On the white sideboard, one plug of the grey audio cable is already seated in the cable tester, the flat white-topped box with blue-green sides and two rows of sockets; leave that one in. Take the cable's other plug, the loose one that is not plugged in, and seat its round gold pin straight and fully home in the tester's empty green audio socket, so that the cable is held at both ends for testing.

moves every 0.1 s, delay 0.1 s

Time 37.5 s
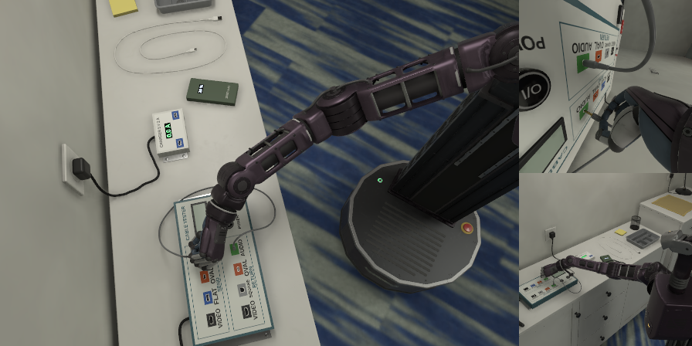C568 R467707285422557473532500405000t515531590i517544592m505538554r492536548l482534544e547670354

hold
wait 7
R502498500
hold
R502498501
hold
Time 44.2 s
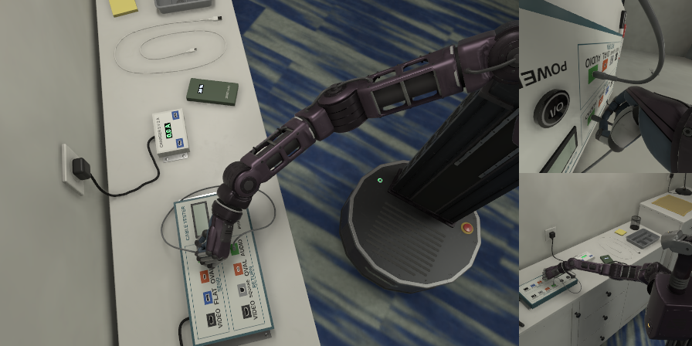C568 R470710287423557474532500405000t515531590i516544592m505538553r492536547l482535543e548673358

hold
Rt501508496i501493495
Rt500503499i500497499
R501499500t500499500i500501500
Rt500497500i500504500
Rt500495500i500506500
Rt499485500i499516499m500499504r500498502l500499503
Rt498488501i498512500m500498506r500499503
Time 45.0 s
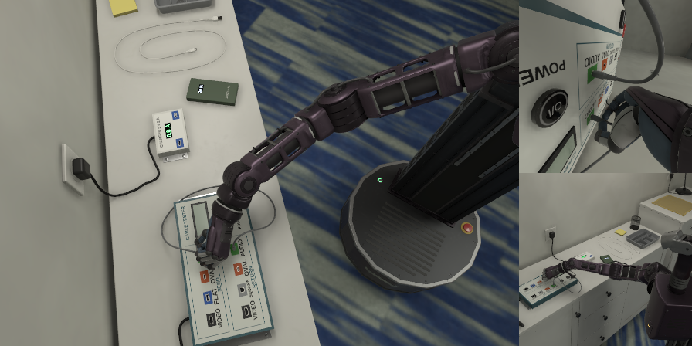C568 R470710287422557473532500405001t516528591i516547592m505538553r492536547l482535543e548672358

Rt499495500m500499506r500498506l501498505
Rm500500505l500500503
Rt500502499m500501504r500500503l500500502
Rr500500502l500500501
Rr500500502l500500501
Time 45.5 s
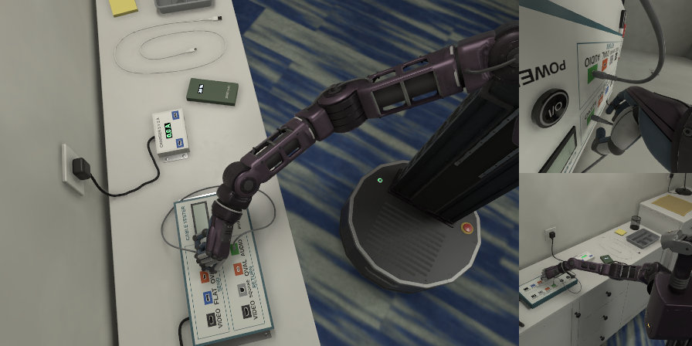C568 R470710287422557473532500405016t514519591i514559592m505536561r492534553l482534548e548672358

R502499500
R504497501l500500501
R507495502l501499501
R511492504
R514490505
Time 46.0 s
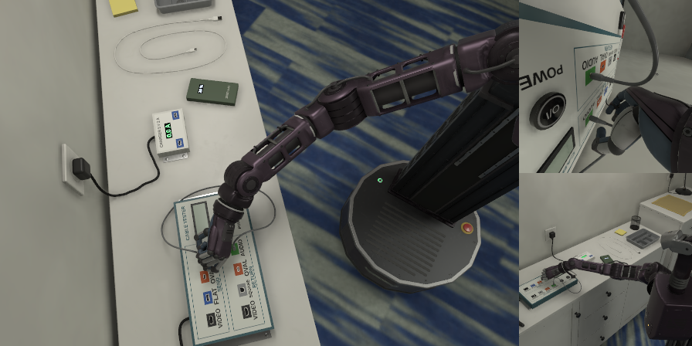C568 R471709287422557474532500405016t514520590i514559592m505537562r492534555l482533550e548672359

R516487505
R518484505
R520480506
R521476507
R521472507
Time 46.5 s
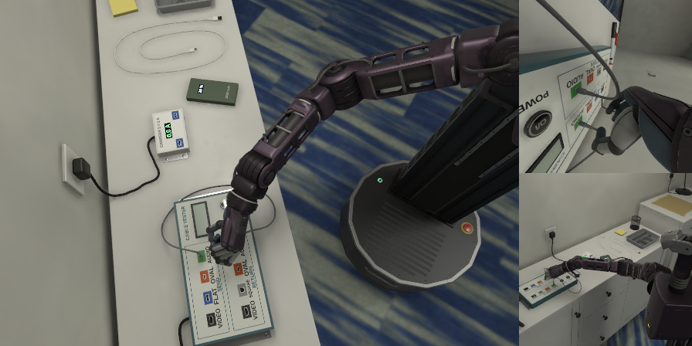C568 R479702290422557474532500405016t514520590i514559592m505537562r492534555l482533550e548670371

R521470506
R519468505
R516468504
R513468504
R511471503
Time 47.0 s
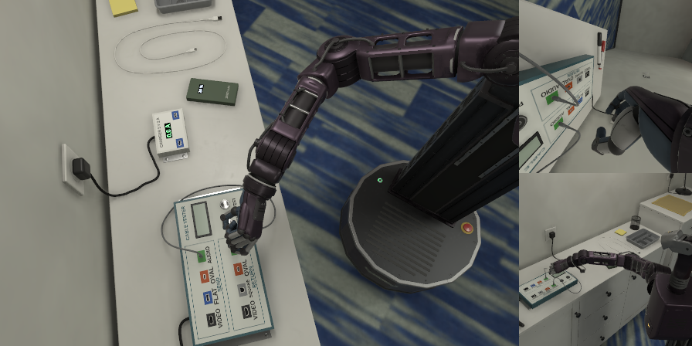C568 R487688292422557474532500405016t514520590i514559592m505537562r492534555l482533550e547664381

R509475502
R507480501
R504488501
hold
hold
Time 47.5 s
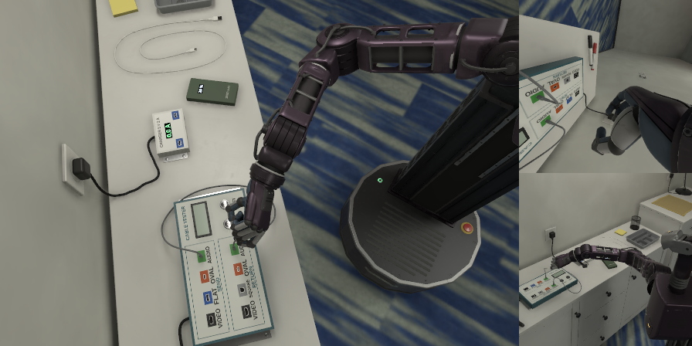C568 R490679293422557474532500405016t514520590i514559592m505537562r492534555l482533550e546659384

hold
hold
hold
R501500499
hold
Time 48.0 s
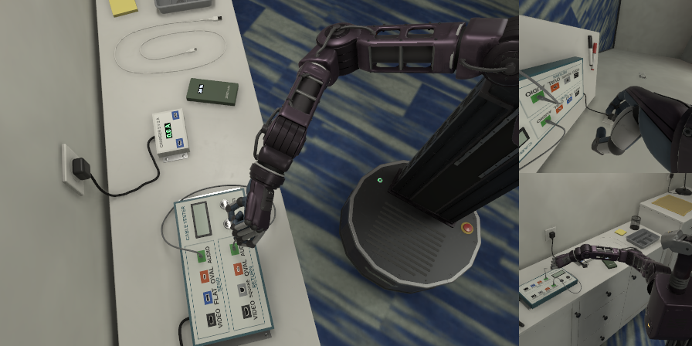C568 R490679293422557474532500405016t514520590i514559592m505537562r492534555l482533550e546659384

hold
hold
hold
hold
hold
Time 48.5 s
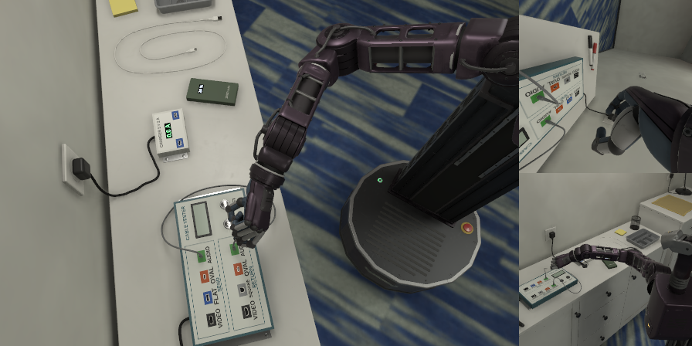C568 R490679293422557474532500405016t514520590i514559592m505537562r492534555l482533550e546659384

done
